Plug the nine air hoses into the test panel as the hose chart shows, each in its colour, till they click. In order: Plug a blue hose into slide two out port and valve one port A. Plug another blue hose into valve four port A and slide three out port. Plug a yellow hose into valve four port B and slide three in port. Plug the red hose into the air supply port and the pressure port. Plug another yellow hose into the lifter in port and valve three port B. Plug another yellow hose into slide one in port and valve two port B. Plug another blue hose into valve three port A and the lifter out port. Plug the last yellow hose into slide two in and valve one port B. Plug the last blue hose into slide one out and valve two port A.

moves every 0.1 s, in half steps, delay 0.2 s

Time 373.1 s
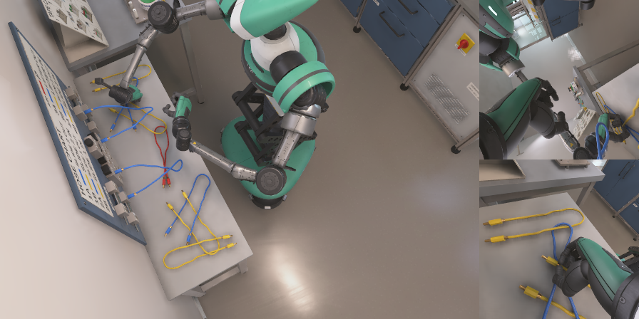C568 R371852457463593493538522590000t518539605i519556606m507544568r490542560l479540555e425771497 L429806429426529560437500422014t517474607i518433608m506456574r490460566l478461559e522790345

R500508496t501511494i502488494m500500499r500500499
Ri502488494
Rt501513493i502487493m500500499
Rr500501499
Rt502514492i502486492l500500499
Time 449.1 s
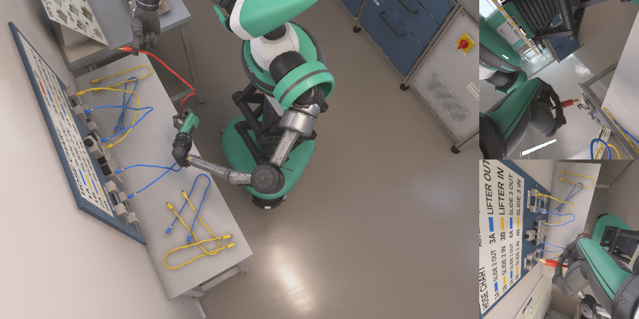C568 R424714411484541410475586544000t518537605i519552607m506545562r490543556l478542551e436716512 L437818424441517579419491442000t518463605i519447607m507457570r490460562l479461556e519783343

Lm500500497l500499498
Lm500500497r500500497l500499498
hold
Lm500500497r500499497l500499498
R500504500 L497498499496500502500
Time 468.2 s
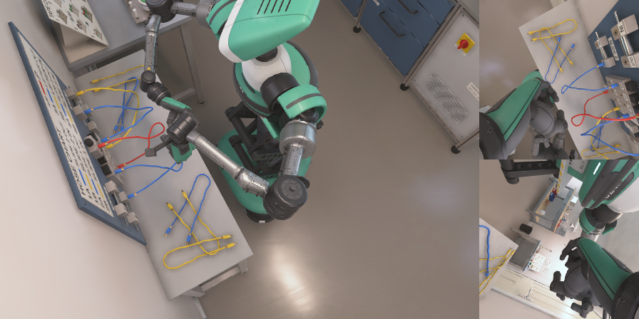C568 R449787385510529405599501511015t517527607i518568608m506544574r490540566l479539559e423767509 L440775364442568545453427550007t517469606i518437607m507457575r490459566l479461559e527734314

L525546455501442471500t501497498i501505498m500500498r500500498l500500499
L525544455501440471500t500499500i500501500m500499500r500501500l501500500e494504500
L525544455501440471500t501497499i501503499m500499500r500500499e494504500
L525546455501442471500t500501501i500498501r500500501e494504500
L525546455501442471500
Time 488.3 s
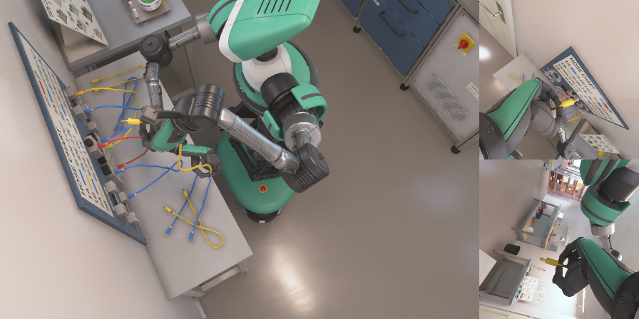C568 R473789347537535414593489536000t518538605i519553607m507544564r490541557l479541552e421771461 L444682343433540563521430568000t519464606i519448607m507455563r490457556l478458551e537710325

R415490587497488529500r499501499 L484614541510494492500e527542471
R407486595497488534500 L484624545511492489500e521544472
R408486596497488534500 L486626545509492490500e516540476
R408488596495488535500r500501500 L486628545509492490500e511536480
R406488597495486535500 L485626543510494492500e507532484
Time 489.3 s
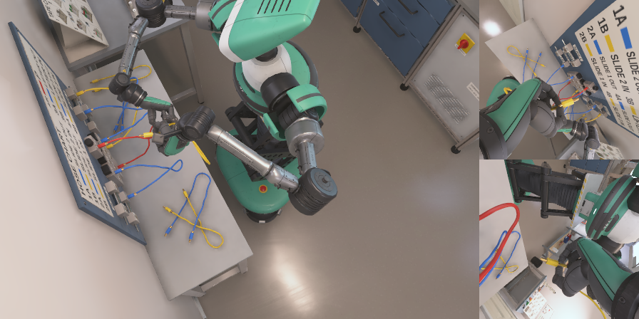C568 R431785392531546417577539551000t518538605i519553607m507545562r490543556l478542551e419755499 L436740364431540561503418557000t519464606i519448607m507455563r490457556l478458551e542727315

R405488595496488536500 L485626543510492492500e468514496
R406488597497486534500 L485626543510492492500e458516498
R404488598497486534500 L483626544509492490500e450514499
R404488598497488534500 L483626544511492489500e441516503
R404488598495488535500 L483626544509492490500e435518505
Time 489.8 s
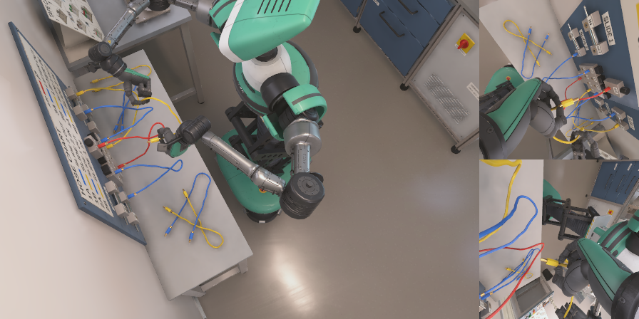C568 R407782416526551418556561556000t518538605i519553607m507545562r490543556l478542551e424751512 L432772375430540559493414550000t519464606i519448607m507455563r490457556l478458551e533731314

R406488597496488536500 L483626544510492492500e428522510
R405496595496488536500 L483626544510492492500
R407516588496486543500 L484620541510492492500
R412546575494484548500 L486614538508494492500
R431586548493482552500 L486592529506494493500
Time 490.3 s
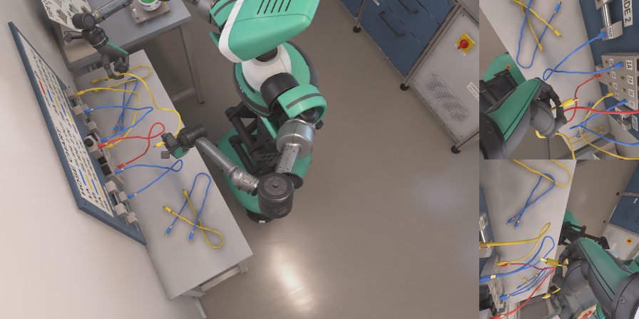C568 R384780440519554418529577557000t518538605i519553607m507545562r490543556l478542551e429751521 L428804387430540558483410541000t519464606i519448607m507455563r490457556l478458551e515738317

R452612520492482555500 L489566522505496496500e460532514
R470620495494484548500 L493532509e480512508
R480608482494486539500 L499510503
R482592466496492528500
R479572455497496519500 L499498498
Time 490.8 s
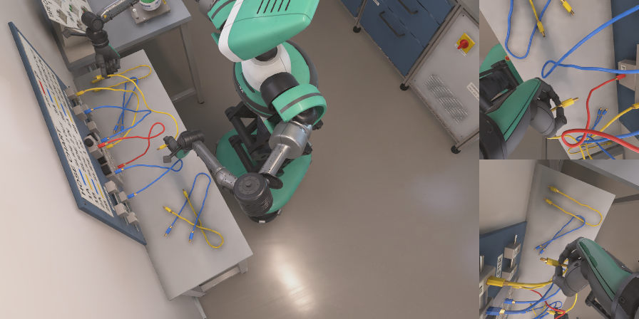C568 R369806447509555417484583553000t518538605i519553607m507545562r490543556l478542551e434757528 L426821393429541558478409536000t519464606i519448607m507455563r490457556l478458551e506745320

R479558444
R477550440
R481542443501500502500
R485534452e474508459
R493520473
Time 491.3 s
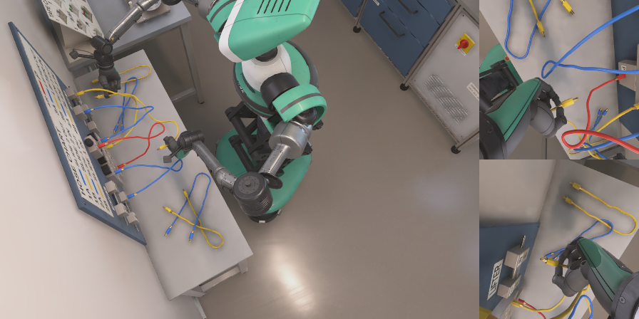C568 R364820435506554416476582551000t518538605i519553607m507545562r490543556l478542551e428762520 L426821393429541558478410536000t519464606i519448607m507455563r490457556l478458551e506745320

R497506488
hold
hold
hold
hold
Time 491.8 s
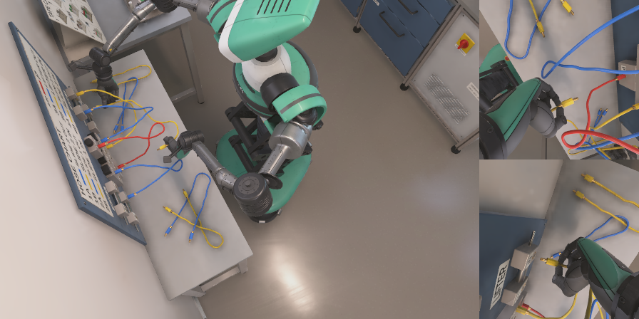C568 R363823430506554416476582552000t518538605i519553607m507545562r490543556l478542551e426762516 L426821393429541558478410536000t519464606i519448607m507455563r490457556l478458551e506745320

hold
hold
hold
hold
hold
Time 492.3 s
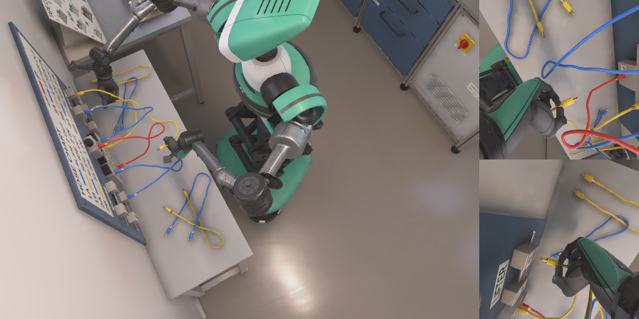C568 R363824430506555416476582552000t518538605i519553607m507545562r490543556l478542551e426762516 L426821392429541558478410536000t519464606i519448607m507455563r490457556l478458551e506745320

hold
hold
hold
hold
hold
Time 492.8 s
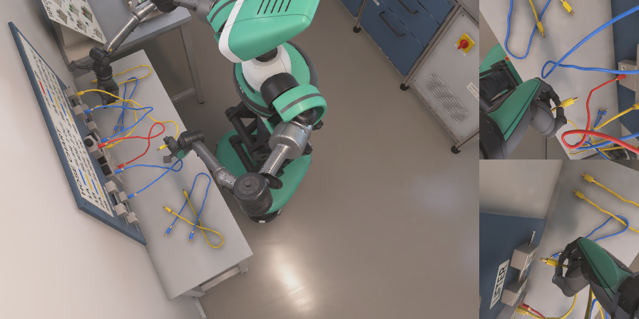C568 R363824430506555416476582552000t518538605i519553607m507545562r490543556l478542551e426762516 L426821393429541558478410536000t519464606i519448607m507455563r490457556l478458551e506745320

hold
hold
hold
hold
hold
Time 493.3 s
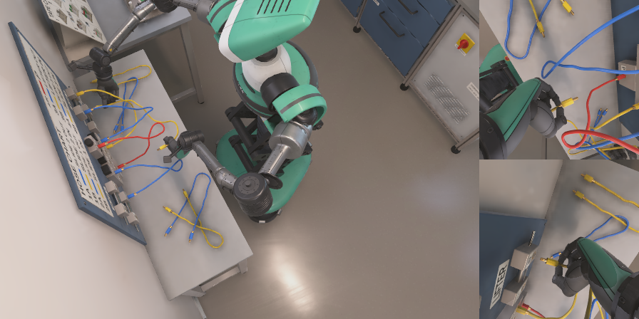C568 R363824430506555416476582552000t518538605i519553607m507545562r490543556l478542551e426762516 L426821393429541558478410536000t519464606i519448607m507455563r490457556l478458551e506745320

hold
hold
hold
hold
hold
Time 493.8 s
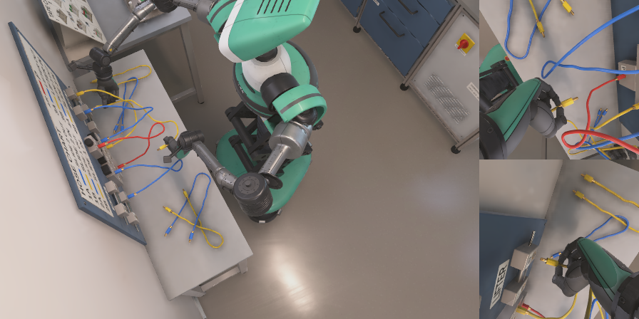C568 R363824430506555416476582552000t518538605i519553607m507545562r490543556l478542551e426762516 L426821393429541558478410536000t519464606i519448607m507455563r490457556l478458551e506745320

hold
hold
hold
hold
hold
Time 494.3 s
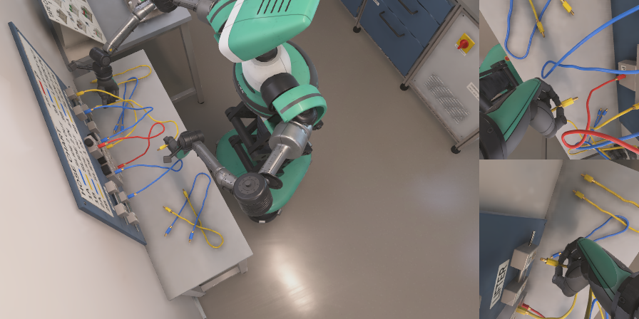C568 R363824430506555416476582552000t518538605i519553607m507545562r490543556l478542551e426762516 L426821393429541558478410536000t519464606i519448607m507455563r490457556l478458551e506745320

hold
hold
hold
hold
hold
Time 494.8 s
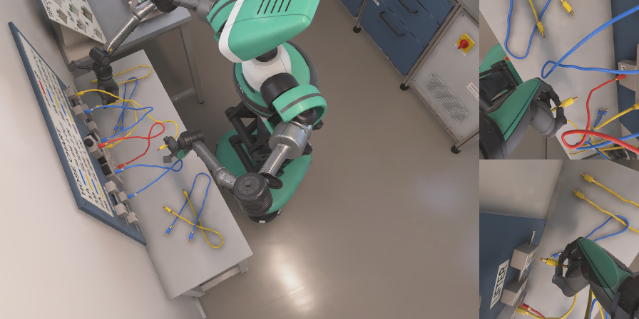C568 R363824430506555416476582552000t518538605i519553607m507545562r490543556l478542551e426762516 L426821393429541558478410536000t519464606i519448607m507455563r490457556l478458551e506745320

hold
hold
hold
hold
hold
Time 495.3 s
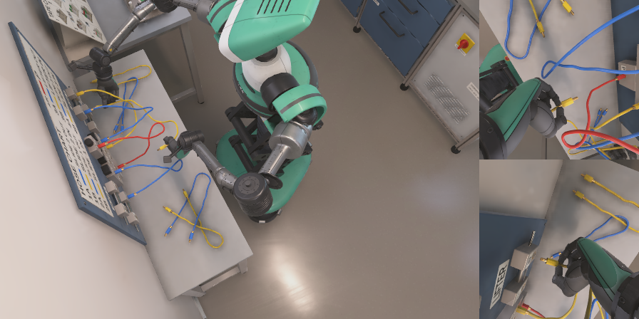C568 R363824430506555416476582552000t518538605i519553607m507545562r490543556l478542551e426762516 L426821393429541558478410536000t519464606i519448607m507455563r490457556l478458551e506745320

hold
hold
hold
hold
hold
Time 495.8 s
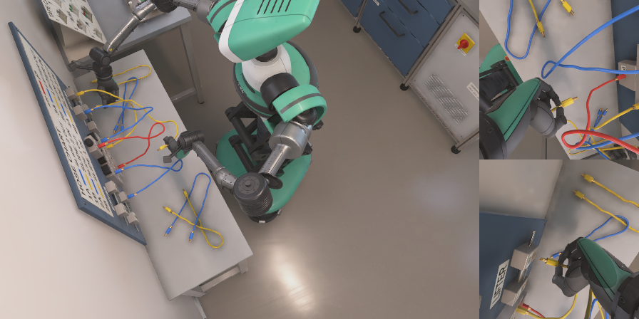C568 R363824430506555416476582552000t518538605i519553607m507545562r490543556l478542551e426762516 L426821393429541558478410536000t519464606i519448607m507455563r490457556l478458551e506745320

hold
hold
hold
hold
hold
